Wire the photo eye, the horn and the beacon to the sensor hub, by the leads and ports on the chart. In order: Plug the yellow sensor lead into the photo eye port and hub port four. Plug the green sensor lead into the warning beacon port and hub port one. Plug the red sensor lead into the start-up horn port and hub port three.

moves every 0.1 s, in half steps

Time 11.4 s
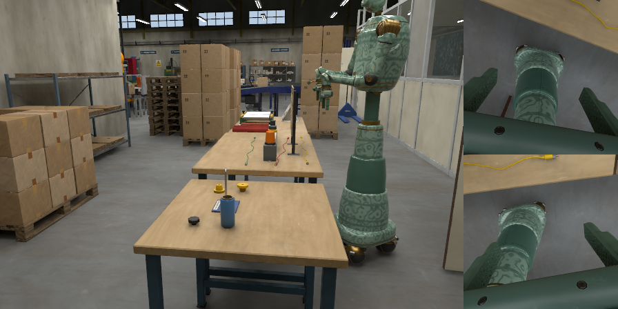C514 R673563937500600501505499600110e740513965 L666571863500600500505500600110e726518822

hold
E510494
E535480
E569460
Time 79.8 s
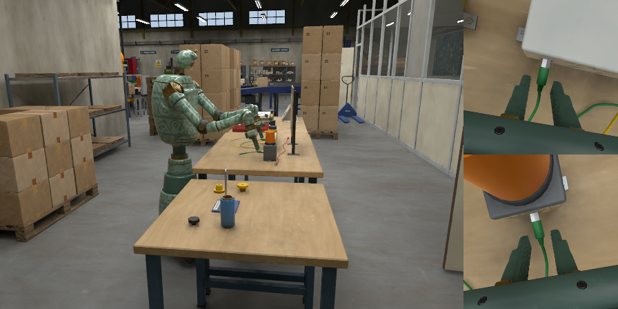C514 R540623778532595495482501402028e454591798 L556623878534594495486500401028e475589913

R481482494506528501500 L482470536500484498500
R485490494508534501500 L486476550500480498500
R487492491508536501500 L489480560500476498500
R487492491508536501500 L491482563500472498500
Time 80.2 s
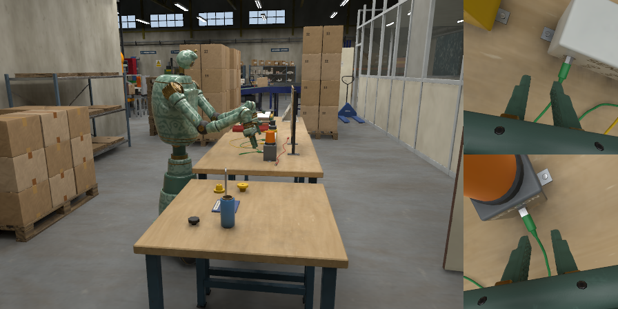C514 R536620777530595493460506409028e455592801 L553618888536593499500500400028e470593914

R487494491508536503503 L491482563500472498503e489514509
R487494490508536503500 L491484563500472498500
R487494491508536501500 L492484565500472498500
R487494490508536501500 L491484563500474498500
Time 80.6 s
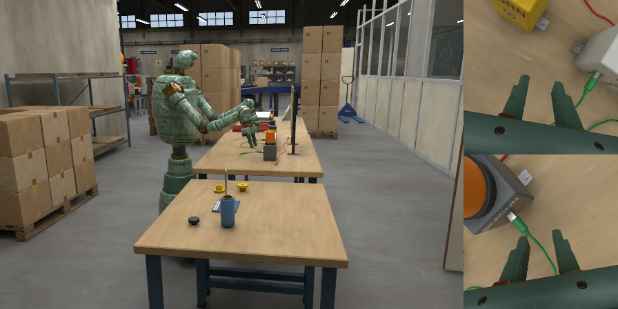C514 R534619775527596492440510421031e456592804 L552615900537593505518498402031e468595915

R487496490508536501500 L491484561500474498500
R487496490508536501500 L491484563500472496500
R487496490508536501500e503498508 L491484563500472496500
R485494490508536501500 L489482564500474498500
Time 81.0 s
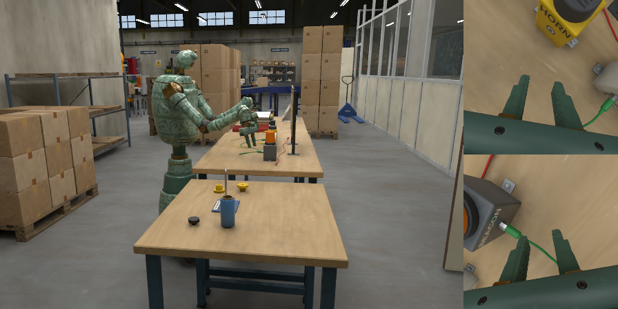C514 R531618773523597491419515444031e457591807 L550611915537592512539496408031e466597916

R487494490508536501500 L489482564502474498500
R487496490508536501500 L491484563500472498500e503502510
R487496491508536501500 L491484563500472498500e505500511
R487494490508536501500 L489482564500472498500e505498509
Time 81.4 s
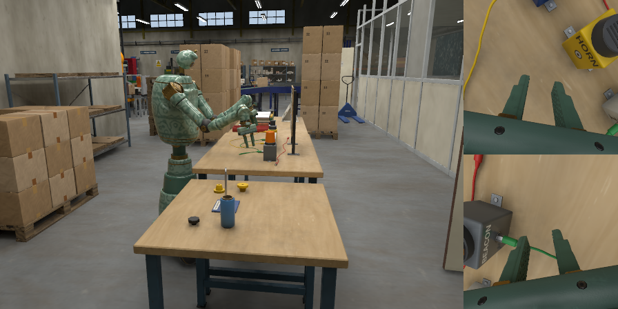C514 R529618770521597491408517465031e459590809 L548608927536592518555495416031e467597917

R487494490508536501500 L489482562500472496500
R485496490508536501500 L489484562500474496500
R487494491508536501503 L489484564500474498500
R487494491508536501500 L489482564500472498500
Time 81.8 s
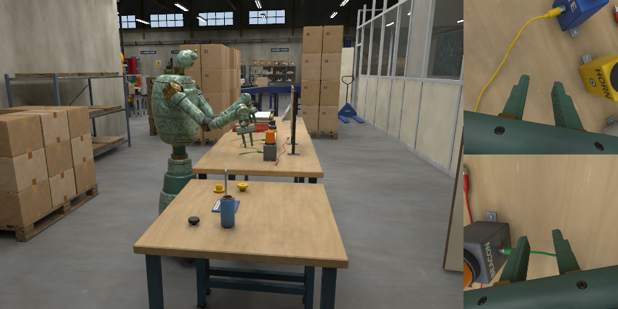C514 R526617768518598492402518492031e461588812 L546605940534591525570493429031e468596919

R487496491508536503500 L491482561500472498503
R487496490508534503500 L491484559500474498500
R489494491508532501500 L491484556500476498500
R491496495506524499500 L491488543500482498500
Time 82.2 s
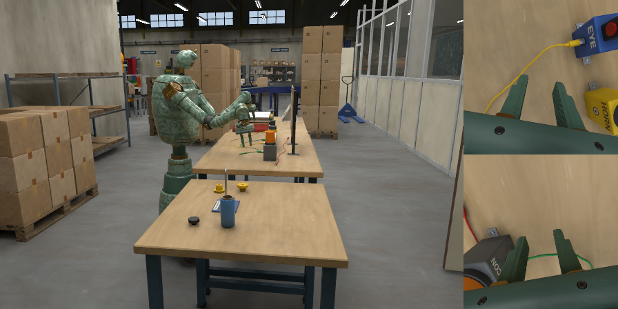C514 R523616766515599495404516522034e463586814 L544601955529591531584492446034e472594921

R494496497502516500500 L493492527502488498500
R496498497 L497496512e501504512
hold
hold
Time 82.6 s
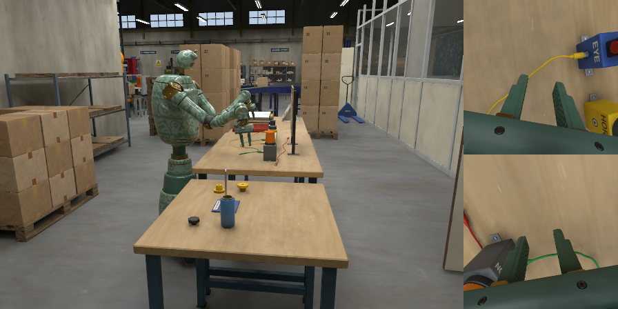C514 R522615765515599495406515529034e463585814 L543600959528590533586491451034e472594922

R500498500502500500500
hold
R498500500500500500500
hold
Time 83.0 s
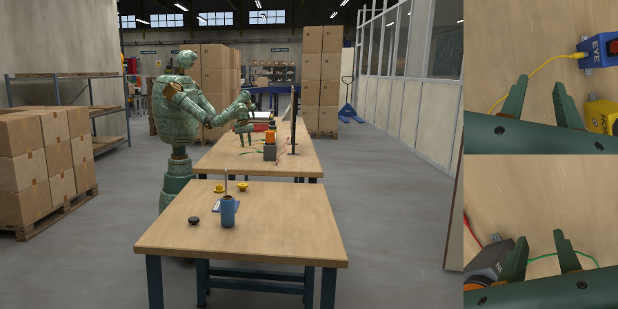C514 R522615765515599496406515529034e464585814 L543600958528590533586491450034e472594922

R498498502 L498498502
Re502506496
R500498500 L500498500
Re508510503 L500498498e511508491
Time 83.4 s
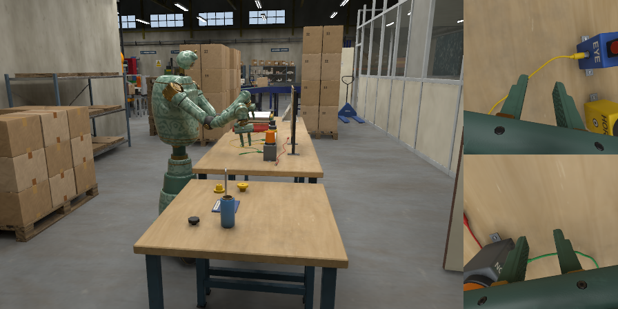C514 R522615766514599495406515529034e464586814 L543600959528590533586491450034e473595922

R500496500e515512506 Le517510488
Re517514508 Le519514488
Re519512510 Le519512488
Re521514510 Le520512485
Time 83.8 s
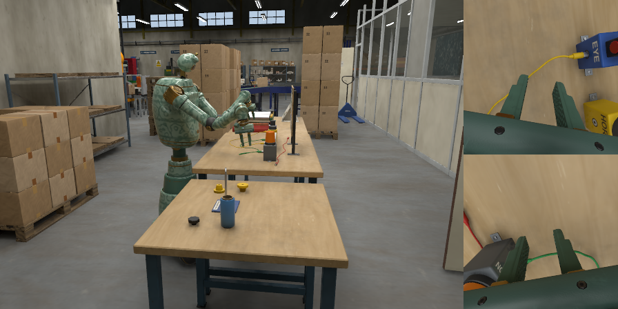C514 R522615766515599495406515529034e467589816 L543600959528590533586491450034e476597920

Re523516509 Le524514483
R500498498e525516511 Le526514483
Re527516511 Le528514483
Re528516513 Le530514482
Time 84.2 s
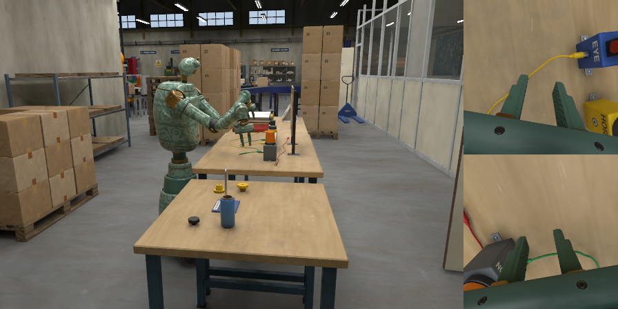C514 R522615765515599495406516529034e472593818 L543600959528590533586491450034e481601916

Re530514513 Le532514482
Re530514513 Le532512482
Re530512513 Le530512480
Re530512513 Le532510482
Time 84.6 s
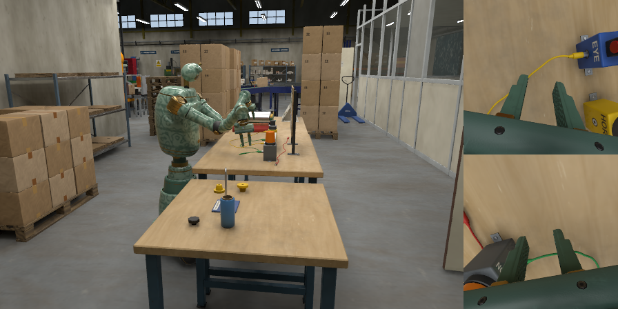C514 R522615765515599496406516529034e478596821 L543600959528590533586491450034e488604912

Re529510511 Le532510482
Re529510511 Le532508484
Re530506513 L500498500e532506484
Re530502515 Le530504482
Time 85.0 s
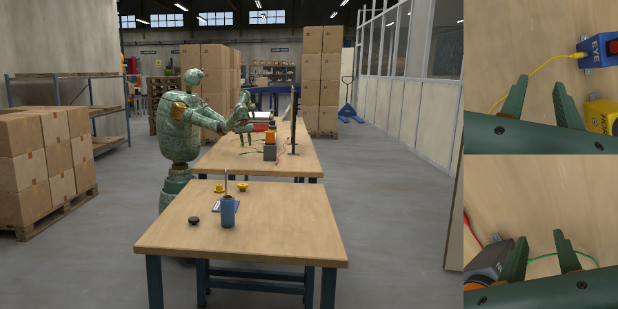C514 R522615765515599496406515529034e485598823 L543600959528590533586491450034e494606908

Re530500515 Le528502481
Re527502511 Le528502483
Re527504509 Le528502485
Re525504509 L500500500e528504485
